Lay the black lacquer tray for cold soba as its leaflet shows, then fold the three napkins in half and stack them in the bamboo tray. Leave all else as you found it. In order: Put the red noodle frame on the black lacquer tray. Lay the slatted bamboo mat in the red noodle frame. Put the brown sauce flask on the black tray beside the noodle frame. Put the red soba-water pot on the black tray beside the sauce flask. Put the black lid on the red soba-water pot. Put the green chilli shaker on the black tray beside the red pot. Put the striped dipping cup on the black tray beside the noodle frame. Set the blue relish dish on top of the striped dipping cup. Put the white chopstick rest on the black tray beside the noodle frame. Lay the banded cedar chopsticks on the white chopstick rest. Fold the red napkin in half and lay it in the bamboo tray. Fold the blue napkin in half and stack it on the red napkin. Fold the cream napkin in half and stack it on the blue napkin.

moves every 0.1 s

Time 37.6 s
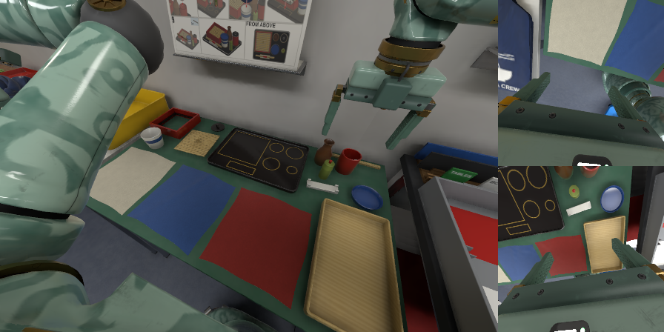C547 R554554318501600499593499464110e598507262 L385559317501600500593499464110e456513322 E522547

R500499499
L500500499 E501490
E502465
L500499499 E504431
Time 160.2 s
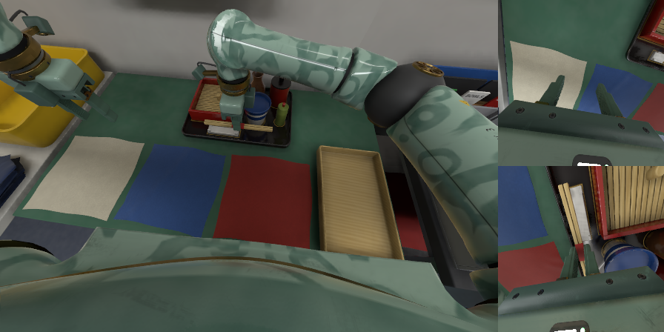C564 R489597329500600499513501599013e556547303 L412575318501600509600500490060e364531259 E506564

R472506506
R479511508
R488512508
R495509506
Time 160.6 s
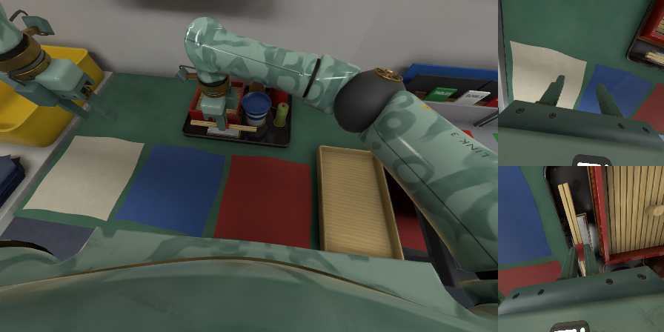C564 R480601332500600499513501599013e545549301 L412575318501600509600500490060e364531259 E506564

R499504503
hold
hold
R500501500
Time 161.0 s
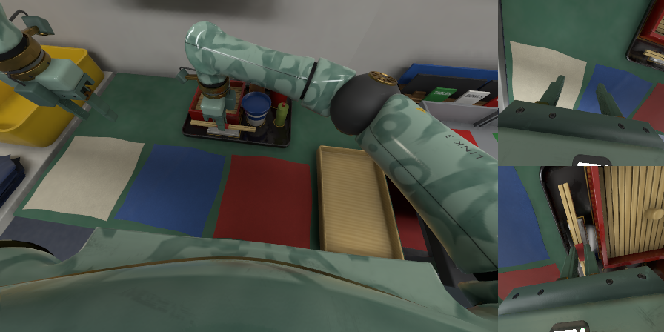C564 R479602333500600500513500599013e544549301 L412575318501600509600500490060e364531259 E506564

R499503501500500499500
R498504501500501498500
R498504501
R499504500
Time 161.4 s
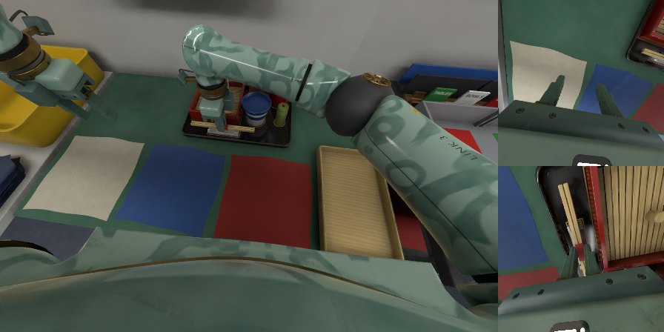C564 R479604334502600500514500599013e542550301 L412575318501600509600500490060e364531259 E506564

R500505500
R500505500
R500504499
R500503499
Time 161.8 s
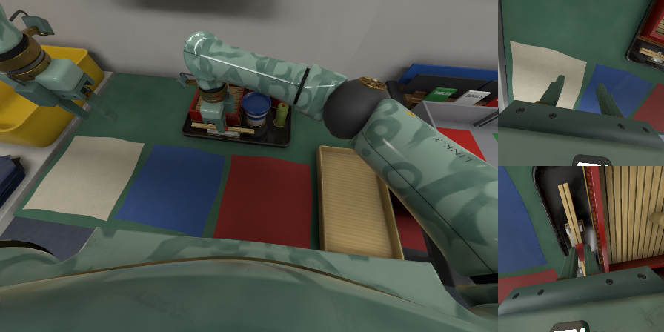C564 R478606334501600500514500599013e542551300 L412575318501600509600500490060e364531259 E506564

R501502500
R500499499
hold
hold
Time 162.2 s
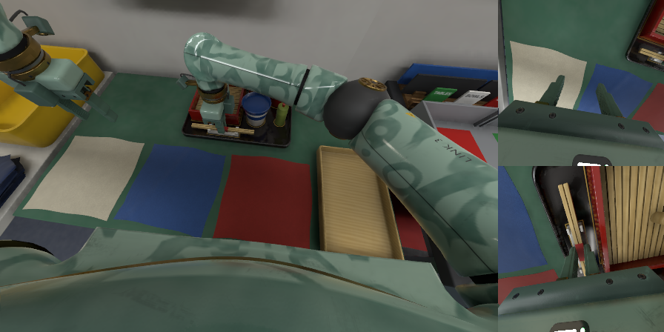C564 R478607333501600500514500599013e542551300 L412575318501600509600500490060e364531259 E506564

R501500500
hold
hold
hold
R500500500500500500510
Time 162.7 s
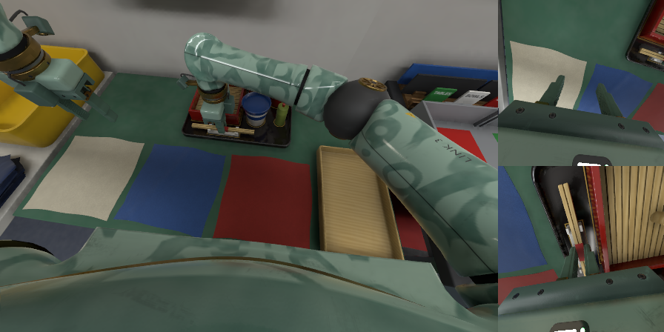C564 R478607334501600500514500599013e542551300 L412575318501600509600500490060e364531259 E506564

R500500500500500500505
R500500499
hold
R500500499500500500504
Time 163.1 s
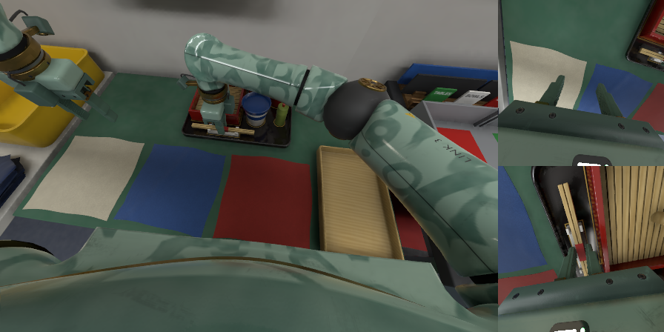C564 R478607334501600500514500599018e542551300 L412575318501600509600500490060e364531259 E506564

hold
hold
hold
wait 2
R500492500
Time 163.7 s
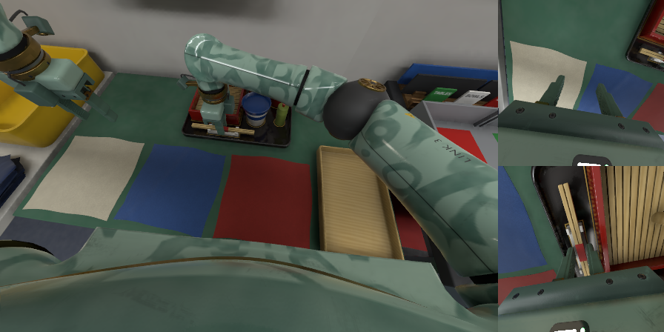C564 R478607334501600499514500599022e542551300 L412575318501600509600500490060e364531259 E506564

R500484499
R501473497
R500466494500501500503
R500469488500505500500
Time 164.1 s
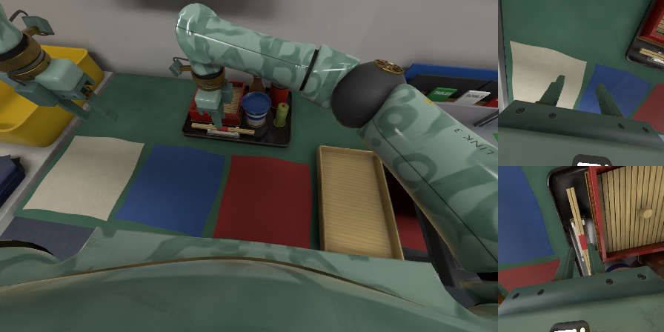C564 R478595332501600500515500599025e543545302 L412575318501600509600500490060e364531259 E506564

R500477482500510500500
R501484476500513500500
R500489472499515500504
R500492471499516500500
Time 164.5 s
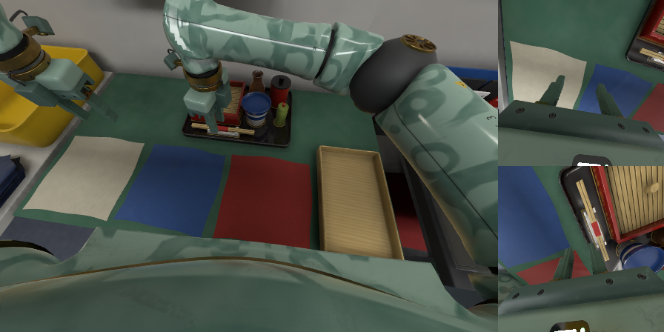C564 R478589322501600500535500594029e547539303 L412575318501600509600500490060e364531259 E506564

R500492471499516500500
R501492470499516500500
R500492470500516500505
R498493471500517500500
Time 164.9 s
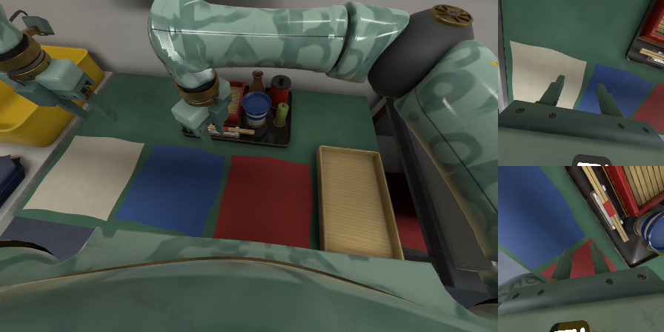C564 R478585309501600501556499583034e550532304 L412575318501600509600500490060e364531259 E506564

R496494472499517501500 L500500500500500500497
R495496475499516501500 L503500504500498500500
R494498479499516500500 L507501509499496500496
R492499482499516500500e490492498 L511503516498494500500
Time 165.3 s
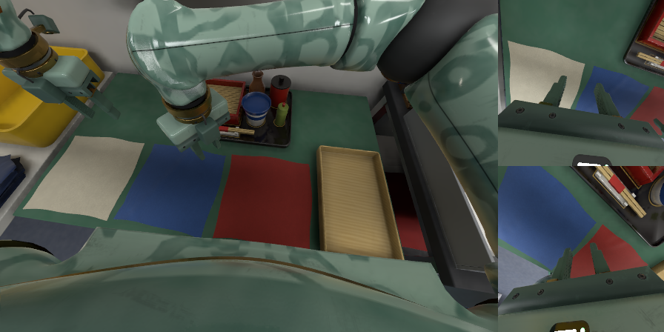C564 R476584299500600500575500567034e549526303 L414576321501600508600500494053e365531262 E506564

R491499482499515500500e489494498 L515504522497492501496
R490499482500516500500e488492497 L519504523497490501500
R490500482500516500500 L522504519498490500496
R490499481500516500500 L526505513499492500500
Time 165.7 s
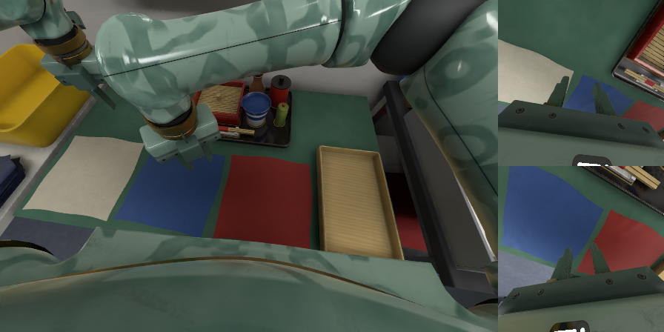C564 R472584292500600500588499547034e544522302 L422578330500600503600500508045e371529275 E506564

R491499481500515500500 L529506508499494500496
R491499483499514500500 L531505504499495500500
R492500486499512501500 L532505501499495500500
R495500490500509501500 L532505499500496500500
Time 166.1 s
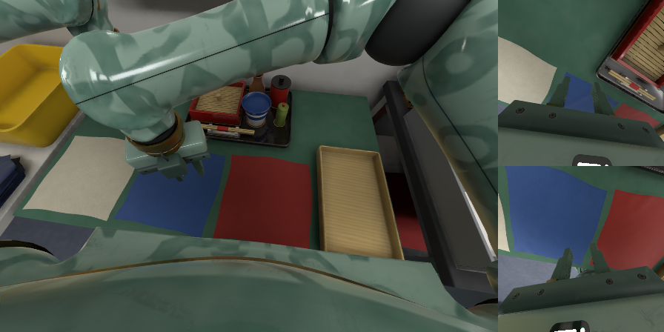C564 R468584285500600500596500529034e538518300 L435580332499600501599501516041e378528286 E506564

R498500494500505500500 L531505498500496499497
L531505498499496499500
L531505499499495500500
R500499500 L529504499499495500500
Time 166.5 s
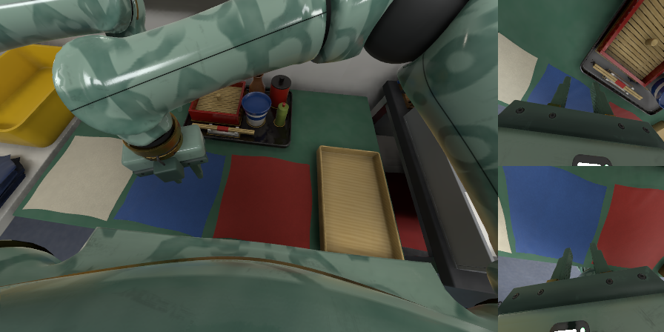C564 R468584284500600500597500526034e537517299 L449583331499600500597501523038e385528294 E506564

L525503499500497499500
L517502499500498499500
L509501499
L504500499
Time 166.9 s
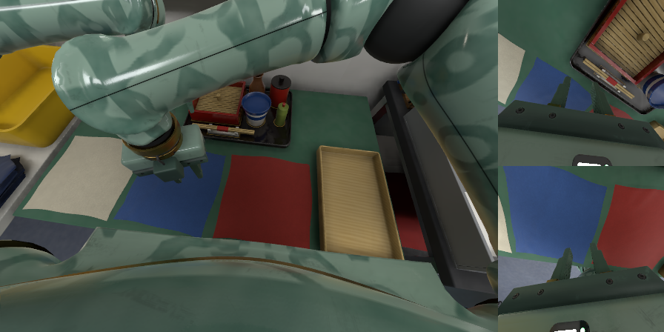C564 R468584284500600500597500526034e537517299 L455584331500600500597500525038e390527298 E506564

hold
hold
hold
B498499496
B492496485
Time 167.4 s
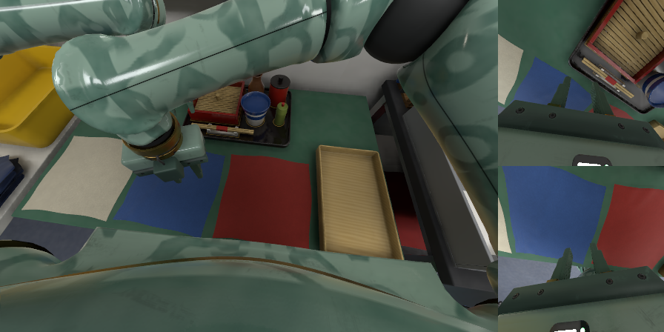C564 R468584284500600500597500526034e537517300 L455584331500600500597500525038e390527298 E506564

B483491469
L502498498 B475487454
L502498498 B468484442
B464483435
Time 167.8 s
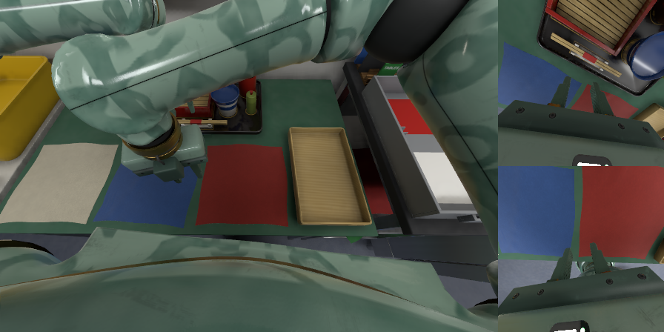C564 R468584284500600500597500526034e534517302 L455584331500600500597500525038e387527297 E506564

B462482431
B462482432
B465483438
B472486449
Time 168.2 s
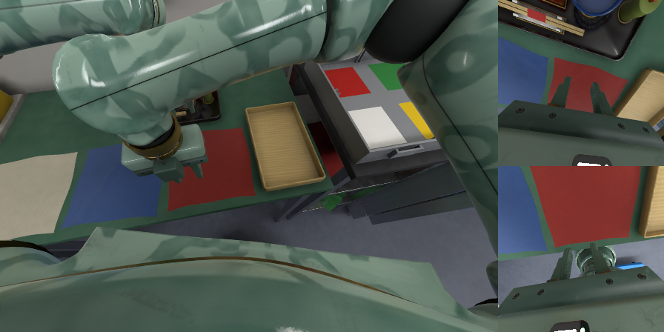C564 R467584285500600500597500526034e534517302 L455584331500600500597500525038e388527298 E506564

B479489462
B488493478
hold
hold
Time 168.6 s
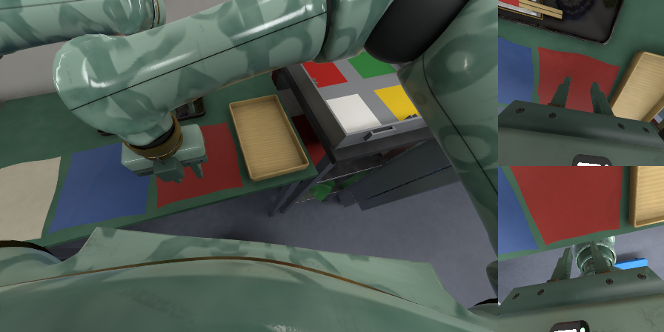C564 R468584285500600500597500526034e537517299 L455584331500600500597500525038e390527299 E506564

hold
hold
hold
hold
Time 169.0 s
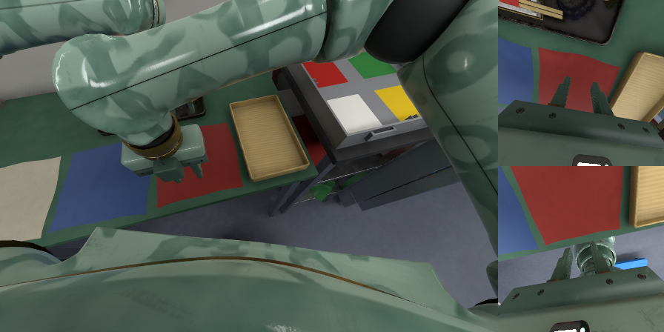C564 R468584285500600500597500526034e537517299 L455584331500600500597500525038e390527298 E506564

hold
R500504500500500500503 L500503500
R499510501 L499508501
R498517502 L498516502
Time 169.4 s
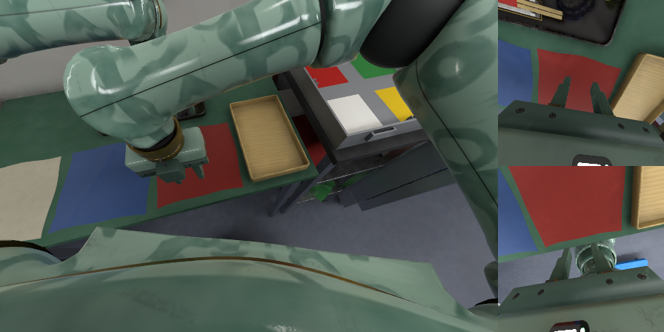C564 R467587285500600500597500526037e537519300 L455586332500600500597500525038e391528299 E506564

R497523503 L498522503
R497526503500501500500 L498525503
R498527503 L498525503
R499526502 L498525502
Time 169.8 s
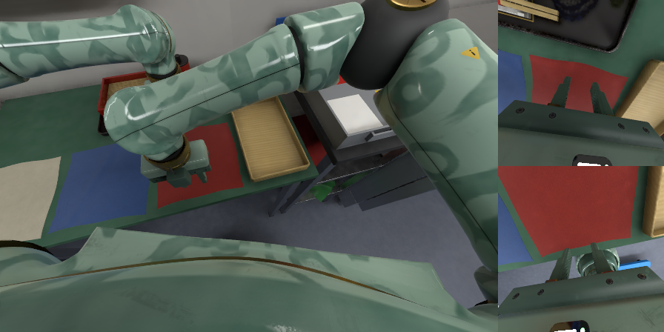C564 R466598286501600499597500525037e535526300 L454597333500600499597500525038e391534299 E506564

R499526501 L499524501
R499524500 L500522500
R499520500e500517500 L500518499
R500514500 L500513499
